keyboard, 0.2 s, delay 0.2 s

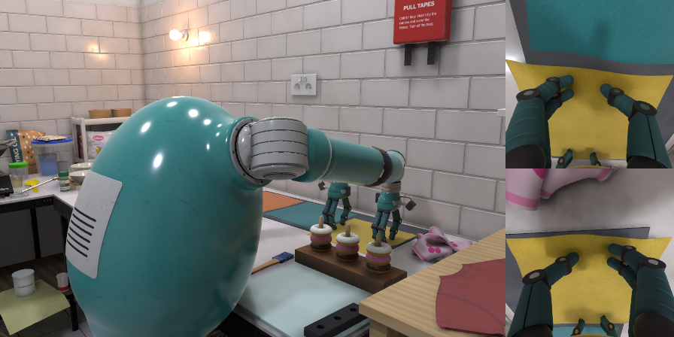R 406 465 1282, -1 100 1, -75 0 -66, 42, tips 0 -25 145, 12 34 147, -12 34 147. L 283 464 1432, -1 100 1, 75 0 66, 39, tips 0 24 145, 12 -31 147, -12 -32 147. Base. Camera 1246, 0 19 98, 100 2 0

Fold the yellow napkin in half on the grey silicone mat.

R> x7 thumb 0 3 0 L> x13 thumb 0 -3 0 index 0 2 0 middle 0 -3 0
